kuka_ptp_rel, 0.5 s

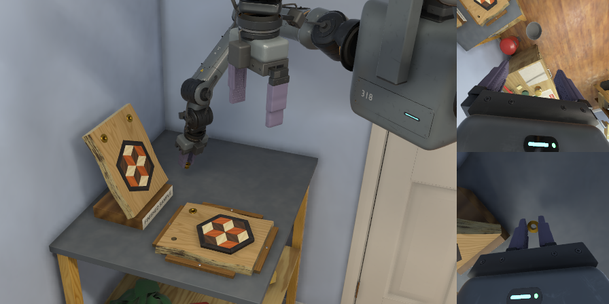R joints 37 88 -79 100 -48 -28 0, 286 -620 932, 5 -34 -94, -99 -13 0, 24. L joints 146 -5 -139 64 -79 72 139, 530 72 1472, 0 0 -100, 0 100 0, 94. Torso joints 744. Base. Camera 1003 701 1839, -48 -72 -50, -84 55 2

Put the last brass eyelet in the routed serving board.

R: PTP_REL {A1 9.65, A2 -16.69, A3 0.90, A4 0.16, A5 -19.96, A6 -8.52, A7 17.25}
R: GRIP(11.6)
L: PTP_REL {A1 -0.04, A2 0.05, A3 0.10, A4 0.02, A5 -0.12, A6 -0.10, A7 -0.05}
